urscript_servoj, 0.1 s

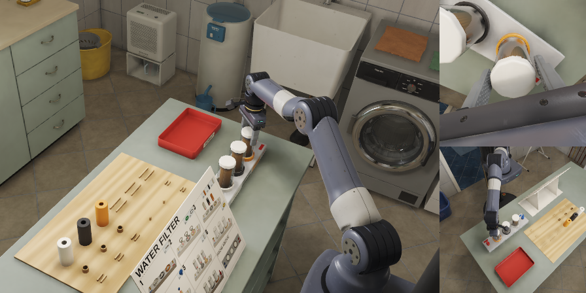R joints 42 70 32 0 78 -92, 545 -442 128, 0 0 -100, 76 -65 0, 64. Torso joints 592. Base. Camera 155 884 1198, 27 -72 -64, -90 -43 10
servoj([0.7389, 1.2177, 0.5607, -0.0022, 1.3593, -1.6022])
rq_move(107)
set_torso([0.592])
set_base([0.000, 0.000, 0.0000])

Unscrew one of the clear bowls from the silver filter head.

servoj([0.7402, 1.2206, 0.5555, 0.0018, 1.3640, -1.1251])
